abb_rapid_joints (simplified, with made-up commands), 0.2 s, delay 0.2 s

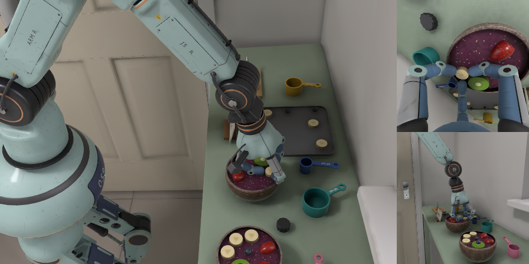R joints 15 27 109 6 22 -129, 501 -132 919, 25 -6 -97, -33 94 -14, 27, tips 0 -22 132, 18 10 131, -20 10 132. Torso joints 281. Camera 389 -707 1641, -4 71 -70, 99 -5 -11
MoveAbsJ [14.5,26.6,109.3,5.7,22.3,-129.3], v10, fine, tool0;
g_MoveTo 26.5;
Set_thumb [0.0,-21.7,132.2];
Set_index [17.6,9.7,131.5];
Set_middle [-19.5,10.0,132.3];
Set_torso [280.9];

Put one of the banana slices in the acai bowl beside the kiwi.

MoveAbsJ [12.0,27.5,103.1,2.8,29.0,-124.1], v150, fine, tool0;
g_MoveTo 28.5;
Set_thumb [0.0,-21.8,132.2];
Set_index [19.8,11.5,132.5];
Set_middle [-19.5,11.1,132.2];
